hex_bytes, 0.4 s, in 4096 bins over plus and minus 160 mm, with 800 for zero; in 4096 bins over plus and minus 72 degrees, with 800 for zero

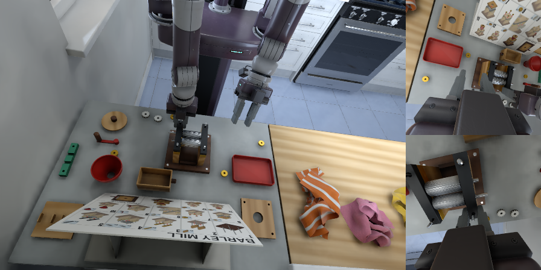R 8 599 444, 0 100 -1, -100 0 5, 21. L 199 496 399, -16 87 -47, -98 -18 0, 36. Base. Camera 716, 12 83 55, 99 -15 0

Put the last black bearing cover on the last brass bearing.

8008008128008008009D98008008008008008009D8800800800
